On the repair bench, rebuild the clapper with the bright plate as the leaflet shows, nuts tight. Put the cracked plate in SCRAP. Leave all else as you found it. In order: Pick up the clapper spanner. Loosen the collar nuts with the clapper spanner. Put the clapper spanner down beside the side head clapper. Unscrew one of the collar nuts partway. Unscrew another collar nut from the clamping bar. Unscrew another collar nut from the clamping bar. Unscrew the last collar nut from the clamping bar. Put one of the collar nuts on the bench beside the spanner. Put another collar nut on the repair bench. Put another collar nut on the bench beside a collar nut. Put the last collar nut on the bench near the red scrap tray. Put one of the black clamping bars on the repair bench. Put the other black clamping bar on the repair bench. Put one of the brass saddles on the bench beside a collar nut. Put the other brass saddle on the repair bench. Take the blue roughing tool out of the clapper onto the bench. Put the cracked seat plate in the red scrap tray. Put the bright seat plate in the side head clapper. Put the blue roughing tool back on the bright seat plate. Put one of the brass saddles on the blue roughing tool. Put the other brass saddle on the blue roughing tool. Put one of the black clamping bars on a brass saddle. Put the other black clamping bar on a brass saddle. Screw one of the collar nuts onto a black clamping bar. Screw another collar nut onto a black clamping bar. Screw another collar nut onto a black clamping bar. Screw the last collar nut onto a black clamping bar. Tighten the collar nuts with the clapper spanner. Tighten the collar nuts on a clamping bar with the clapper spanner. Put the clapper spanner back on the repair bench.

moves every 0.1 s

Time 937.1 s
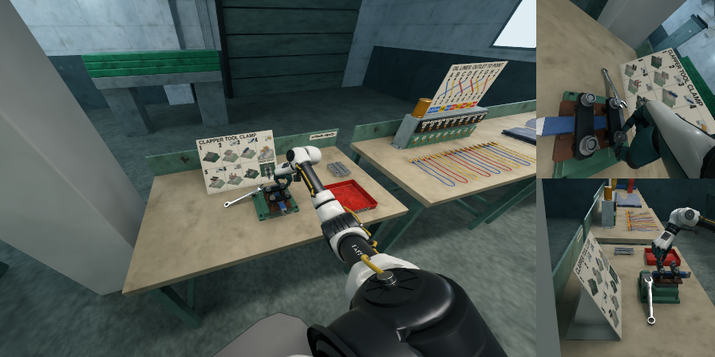C540 R518644405508599515410500544013t518527624i515566625m506545563r490543556l478542551e552609313

R499498501492554507500t498499500i500502500m500498507r500496505l501497504
R501498501493555509500m500500505r500498506l501499505
R502499500494555510500m500500502r500499503
R502499499496556512500t499499500m500500502r500500502l500500503
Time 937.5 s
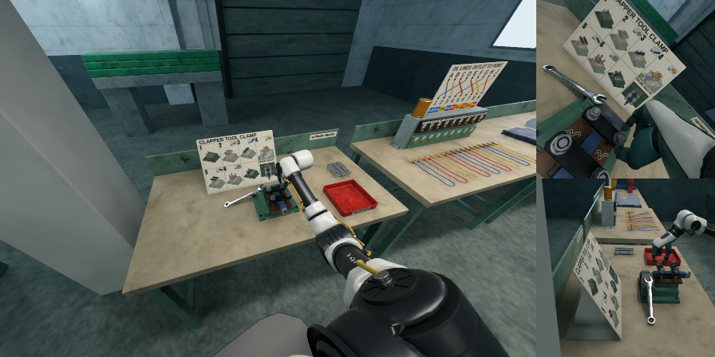C540 R518644405501600501463500593014t516527624i515568625m506543570r490540562l478540557e548615308

R502499498498557513500m500500502r500500502
R502500497500558512500m500500502l500500502
R501500496502557510500m500500502r500500502
R500499496504558508500m500500502r500500502l501500501
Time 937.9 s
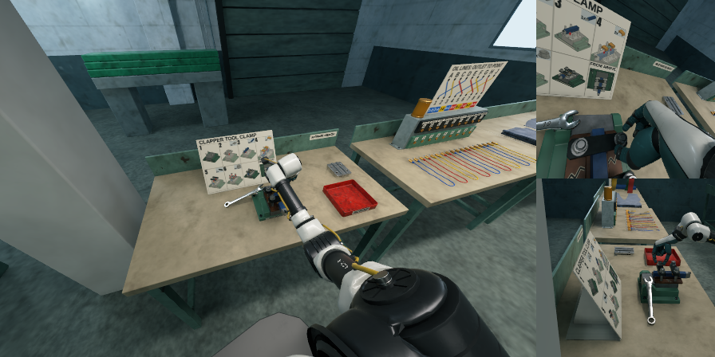C540 R519644405485599506538500592015t515526624i515568625m507543572r490540565l478539559e538618305

R499499496505558506500m500500502
R498499497504558503500
R497499497502557501500m500501501
R497498497501541499500
